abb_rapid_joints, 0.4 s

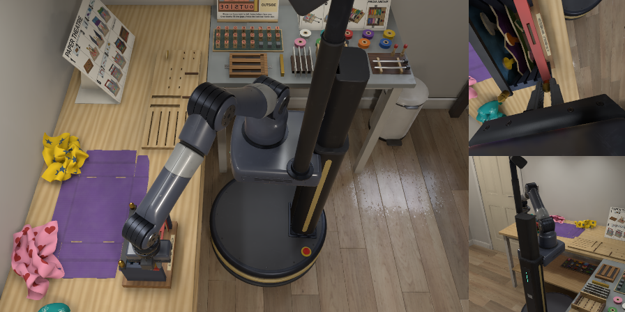R joints -60 56 57 -1 66 -33, 355 509 180, 2 1 -100, -100 -5 -2, 15. Torso joints 579. Base. Camera 104 876 1293, 4 -56 -83, -100 -7 0
MoveAbsJ [-60.1,56.2,56.7,-0.7,66.2,-32.7], vmax, fine, tool0;
g_MoveTo 15.0;
Set_torso [579.5];
Set_base [0.0,0.0,0.0];

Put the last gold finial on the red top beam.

MoveAbsJ [-60.1,56.9,57.0,-0.7,65.2,-32.6], vmax, fine, tool0;
g_MoveTo 0.0;
Set_base [0.1,-0.2,0.0];
